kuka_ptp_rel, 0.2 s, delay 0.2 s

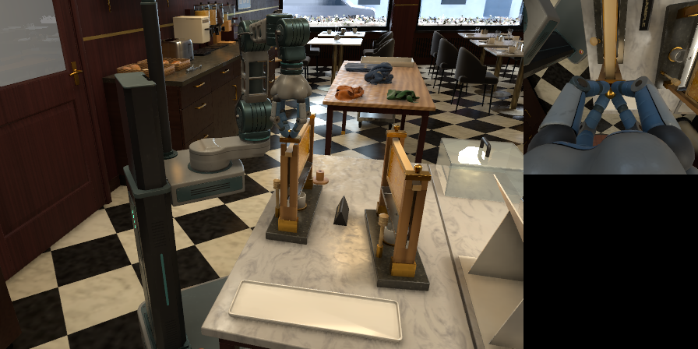R joints 8 88 -4 94 -4 89 -7, 200 -327 352, 0 0 -100, 9 -100 0, 11, tips 0 -15 157, 15 0 157, 0 15 157, -15 0 157. Torso joints 584. Base. Camera -339 -1296 712, 38 83 -41, 91 -42 -1

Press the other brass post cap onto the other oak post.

PTP_REL {A1 -0.38, A2 0.02, A3 0.13, A4 0.82, A5 1.48, A6 -0.96, A7 -1.12}
GRIP(0.2)
SET_thumb({thumb_x -1.0, thumb_y 0.0, thumb_z 1.0})
